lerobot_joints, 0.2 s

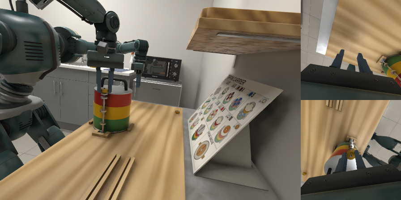R joints 129 23 -122 106 -57 69 124, 411 -81 1001, 0 0 -100, -85 -53 0, 24. L joints 94 63 -87 107 93 -96 -126, 435 302 963, 0 0 -100, 17 -99 0, 41. Torso joints 353. Base. Camera 650 -600 1127, -14 96 -26, 98 18 11
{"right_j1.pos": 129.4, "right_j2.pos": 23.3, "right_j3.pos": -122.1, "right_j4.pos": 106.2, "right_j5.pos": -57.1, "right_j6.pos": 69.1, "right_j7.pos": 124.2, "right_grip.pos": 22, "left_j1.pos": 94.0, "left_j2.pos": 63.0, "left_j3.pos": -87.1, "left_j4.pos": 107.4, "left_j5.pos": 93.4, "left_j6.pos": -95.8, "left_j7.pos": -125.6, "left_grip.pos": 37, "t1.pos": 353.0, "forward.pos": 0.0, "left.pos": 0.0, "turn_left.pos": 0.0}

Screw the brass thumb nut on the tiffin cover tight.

{"right_j1.pos": 129.7, "right_j2.pos": 22.9, "right_j3.pos": -122.5, "right_j4.pos": 105.9, "right_j5.pos": -56.7, "right_j6.pos": 69.3, "right_j7.pos": 126.0, "right_grip.pos": 13, "left_j1.pos": 94.0, "left_j2.pos": 63.0, "left_j3.pos": -87.1, "left_j4.pos": 107.4, "left_j5.pos": 93.4, "left_j6.pos": -95.8, "left_j7.pos": -125.6, "left_grip.pos": 37, "t1.pos": 353.0, "forward.pos": 0.2, "left.pos": -0.1, "turn_left.pos": 0.0}
